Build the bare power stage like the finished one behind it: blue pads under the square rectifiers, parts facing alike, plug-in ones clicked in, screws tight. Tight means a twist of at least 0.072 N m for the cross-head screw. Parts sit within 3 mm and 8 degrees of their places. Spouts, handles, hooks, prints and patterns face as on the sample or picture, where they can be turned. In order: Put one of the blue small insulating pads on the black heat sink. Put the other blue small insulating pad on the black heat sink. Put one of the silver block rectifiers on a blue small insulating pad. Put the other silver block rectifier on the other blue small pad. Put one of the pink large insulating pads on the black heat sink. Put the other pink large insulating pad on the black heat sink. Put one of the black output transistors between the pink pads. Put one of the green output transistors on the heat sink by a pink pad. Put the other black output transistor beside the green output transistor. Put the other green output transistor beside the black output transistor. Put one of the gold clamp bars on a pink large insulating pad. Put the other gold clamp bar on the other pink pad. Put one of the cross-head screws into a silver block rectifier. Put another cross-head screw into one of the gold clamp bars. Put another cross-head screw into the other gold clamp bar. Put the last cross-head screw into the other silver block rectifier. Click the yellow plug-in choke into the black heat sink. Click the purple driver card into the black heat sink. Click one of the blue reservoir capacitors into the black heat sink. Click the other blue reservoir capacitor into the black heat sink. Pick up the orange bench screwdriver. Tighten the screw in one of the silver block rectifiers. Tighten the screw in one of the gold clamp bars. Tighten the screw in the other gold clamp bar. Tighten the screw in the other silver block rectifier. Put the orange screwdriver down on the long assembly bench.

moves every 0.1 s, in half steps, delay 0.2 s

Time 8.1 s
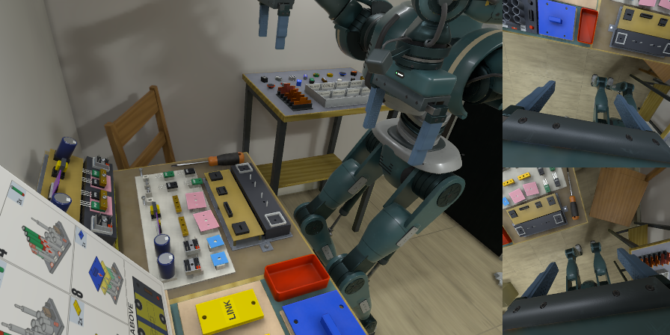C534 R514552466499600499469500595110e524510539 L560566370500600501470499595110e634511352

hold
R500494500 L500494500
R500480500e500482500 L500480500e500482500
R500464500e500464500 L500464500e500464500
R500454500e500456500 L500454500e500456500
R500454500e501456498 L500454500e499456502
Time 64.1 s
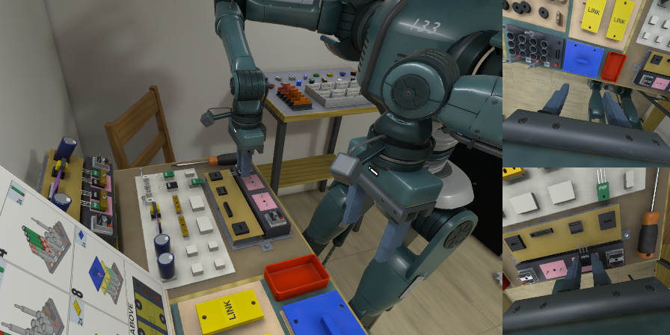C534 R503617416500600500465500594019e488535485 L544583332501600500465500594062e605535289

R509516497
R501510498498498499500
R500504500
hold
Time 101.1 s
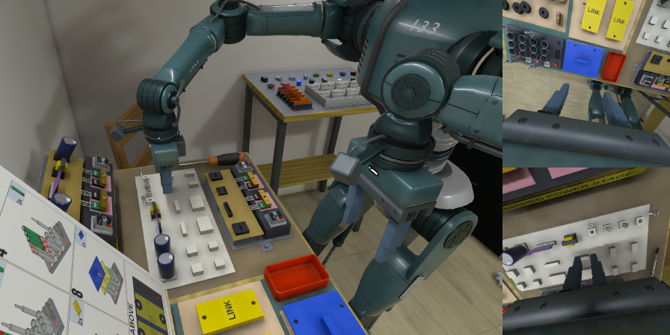C534 R456619400500600500465500594017e488542465 L544582332501600500465500594062e605535289

R465520499
R488520498
R498512499
hold
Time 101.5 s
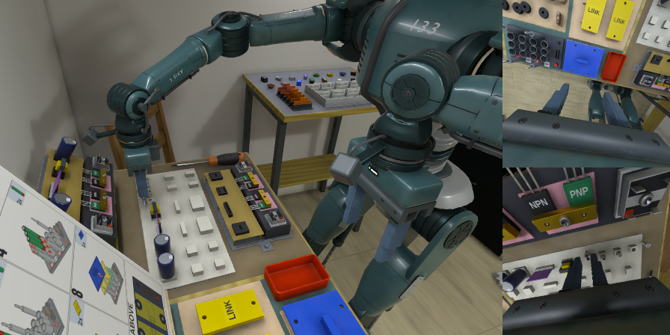C534 R444623401500600500465500594017e490547457 L544582332501600500465500594062e605535289

hold
R498504499
R498510499
R500514500
R499514502
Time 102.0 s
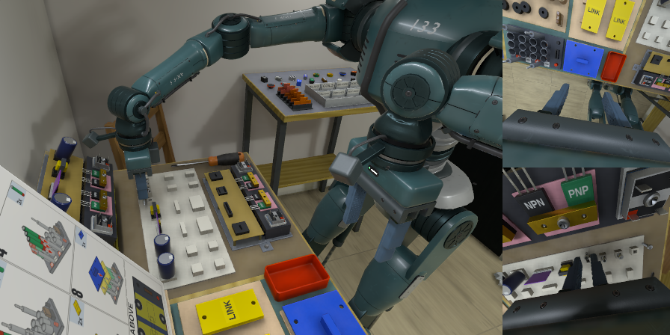C534 R444624401499600500465500594017e490548456 L544582332501600500465500594062e605535289

hold
R500502500
R500500500500500500490
hold
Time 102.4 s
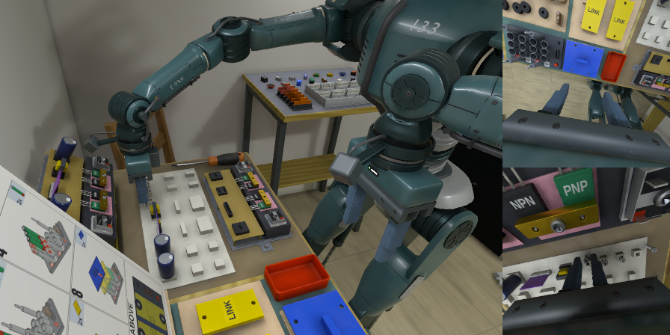C534 R444627401499600500465500594017e491550455 L544582332501600500465500594062e605535289

hold
hold
hold
hold
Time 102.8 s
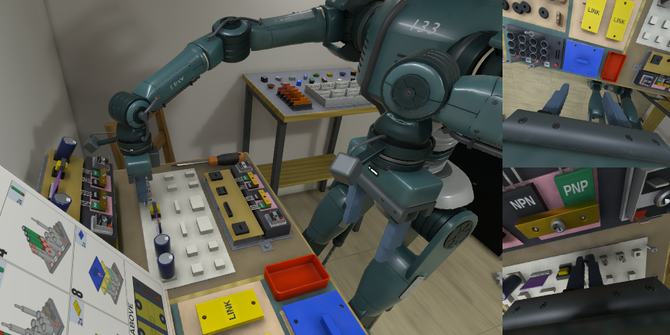C534 R444627401499600500465500594008e491550455 L544582332501600500465500594062e605535289

R500490500
R501478498
R503464499
R511456499
R533444494e490456526
R561442488e490446530
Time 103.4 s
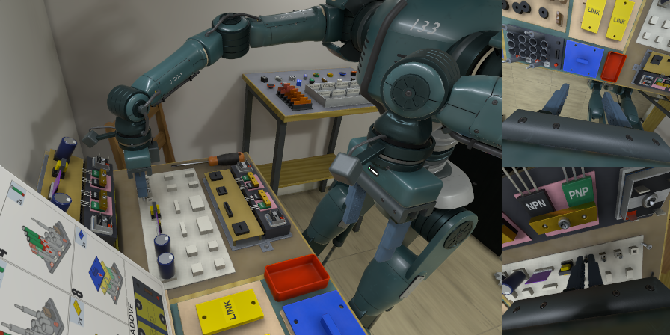C534 R444622401499600500465500594008e490547457 L544582332501600500465500594062e605535289

R583458482
R598478481
R607492480
R607498480
